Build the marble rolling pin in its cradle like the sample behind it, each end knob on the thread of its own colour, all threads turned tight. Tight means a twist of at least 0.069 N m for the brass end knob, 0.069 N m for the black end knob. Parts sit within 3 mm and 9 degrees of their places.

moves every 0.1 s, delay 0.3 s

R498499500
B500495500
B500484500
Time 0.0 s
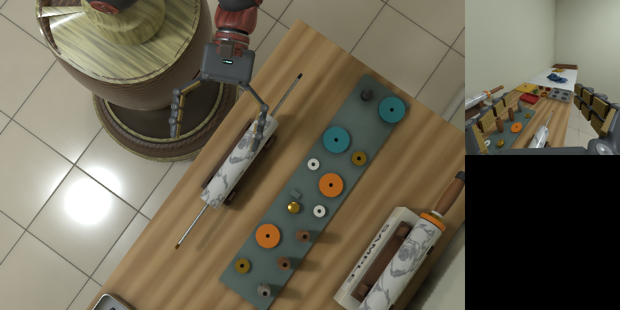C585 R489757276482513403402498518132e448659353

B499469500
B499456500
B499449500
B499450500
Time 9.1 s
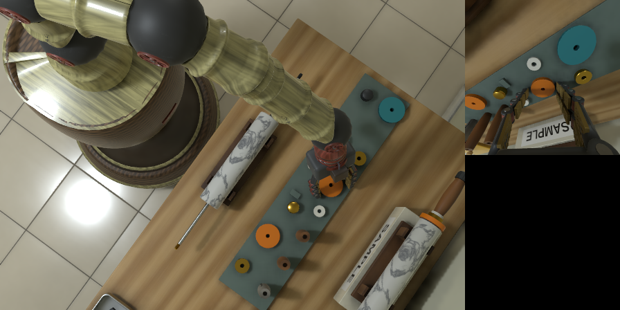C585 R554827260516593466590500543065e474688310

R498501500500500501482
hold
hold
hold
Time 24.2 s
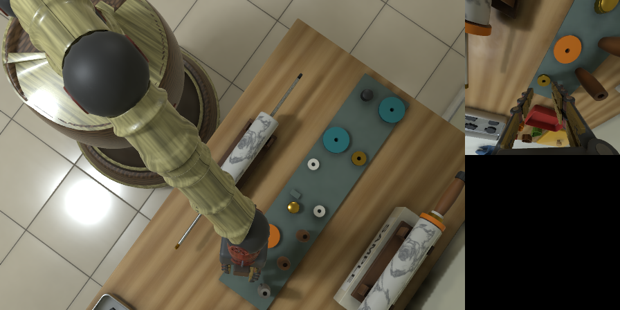C585 R501820214496594466599500488043e456679292

R500503502
R501507503
R502512503
R502514502
R500511501
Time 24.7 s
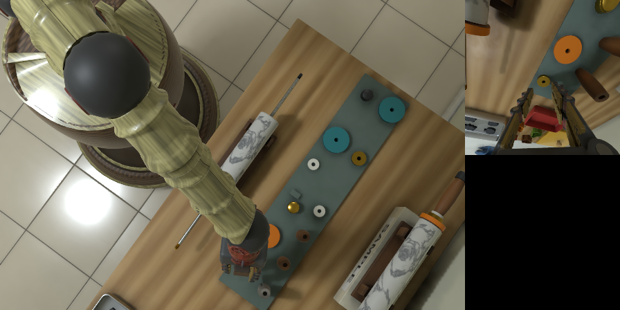C585 R501822214496594466599500488043e457679291

R499505500
R499501501
hold
hold
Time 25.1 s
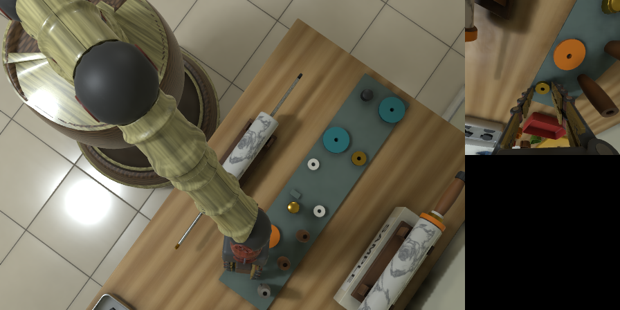C585 R502827214496594466599500488043e459683290

hold
R499500501500500500482
hold
hold
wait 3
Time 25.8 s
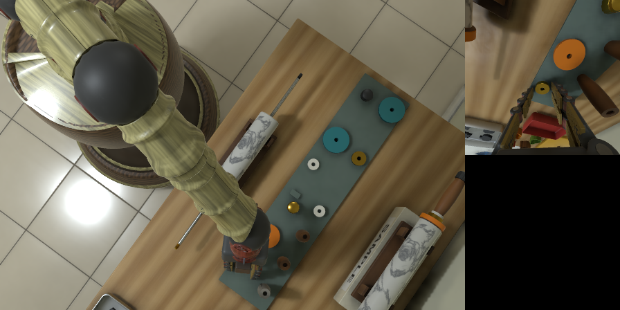C585 R502827214497594466599499488042e459683290

R497500501
hold
hold
hold
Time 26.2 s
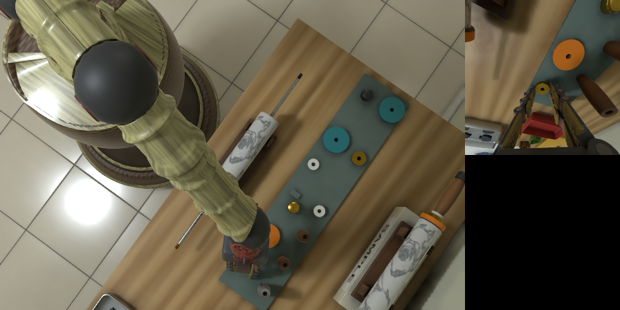C585 R502827214497594466599499488033e459683290

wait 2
R498494501
R498487501
R498477500501500500500
R496471499503500499500
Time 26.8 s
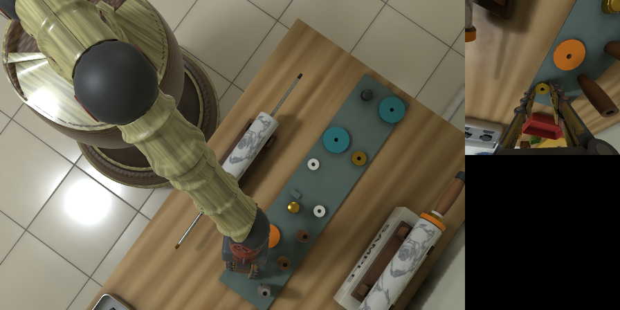C585 R502827214497594466599499488032e459683290

R491475497508502498500
R485485496512504496500
R481494495515504494500
R479496494517504493500
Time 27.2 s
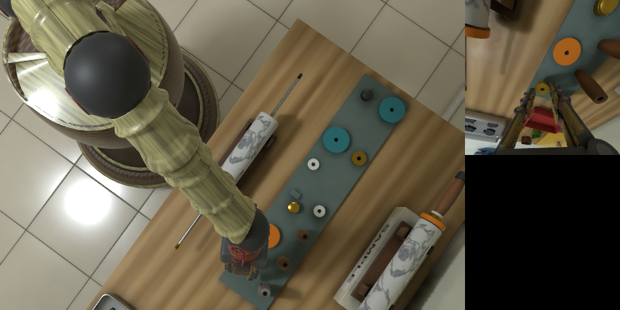C585 R501820214497595467599499488032e456678292

R478497495518505494500
R478498496518505494500
R478499496517505493500
R479498496517505493500
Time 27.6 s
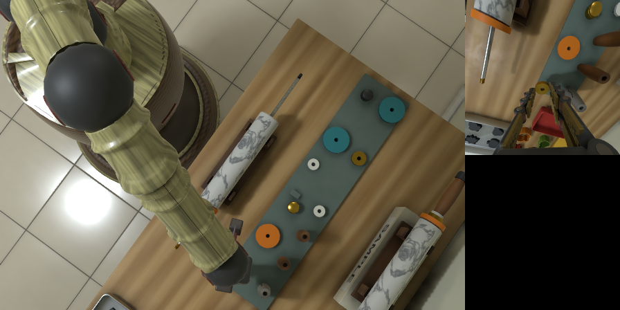C585 R494816212503599487598494482032e451674285

R479498496517505493500
R479499496517505494500
R478500497518505494500
R479500498518504494500
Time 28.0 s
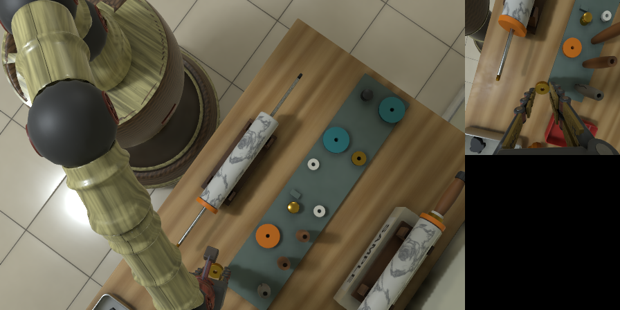C585 R485815211514598513596490473032e446677274

R479500498517504493500
R479500498517505493500
R478500499517505494500
R479500499517505494500
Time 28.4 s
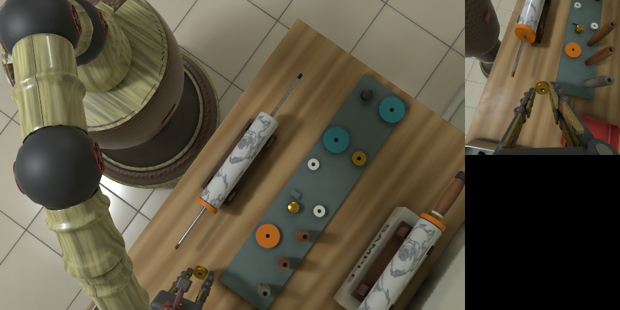C585 R476816209525590536592489463032e440684261

R480501499517505494500
R480501499518505493500
R479501500518504493500
R479501500517504493500
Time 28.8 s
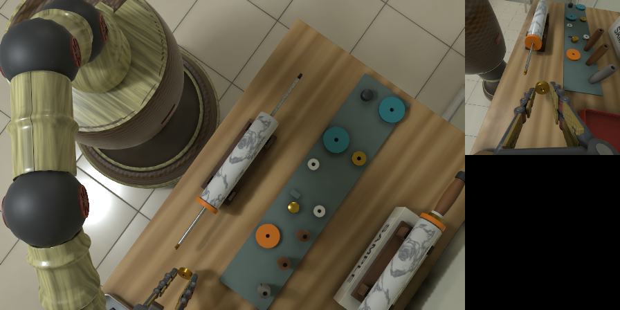C585 R467816207537575555588490454032e433695248

R480501501517505494500
R481501502517505494500
R486502506514504495500
R494503509511503496500
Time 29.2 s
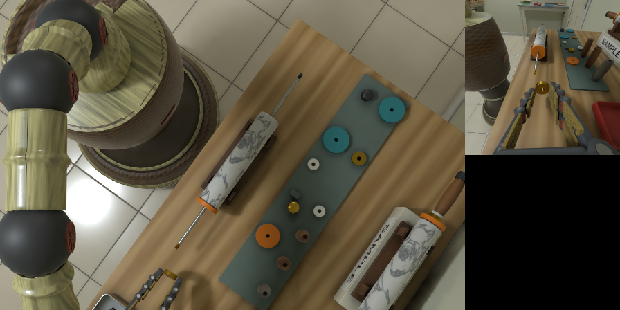C585 R459817206547555569584494447032e425709237

R502502512506501498500
R506501513
hold
R501499504
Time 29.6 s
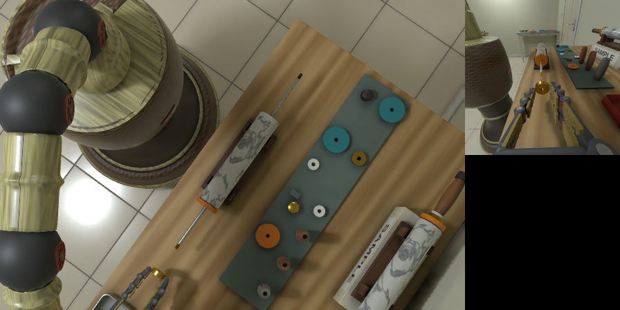C585 R453818208556536575580499441032e418720232

hold
hold
hold
hold
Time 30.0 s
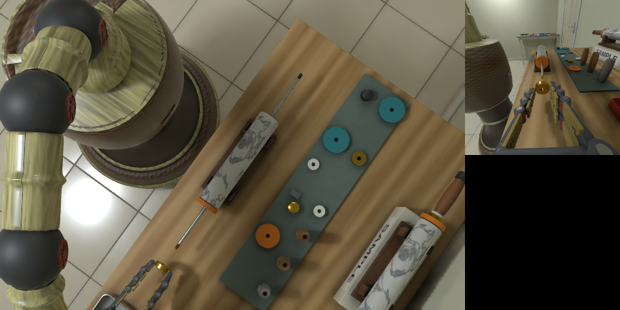C585 R455819211556534576580500441032e419720232

R501498503
R501497503
hold
hold
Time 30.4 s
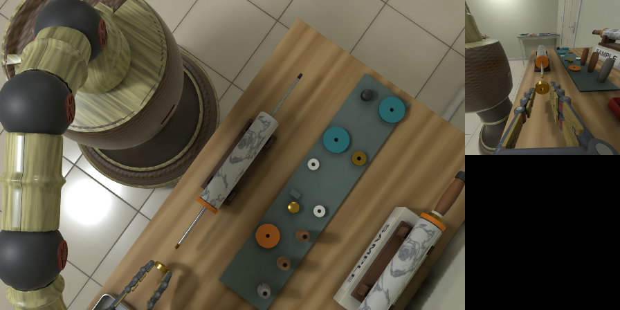C585 R454819211556534576580500441032e419720232

hold
R502498504
R505498508
R509498514
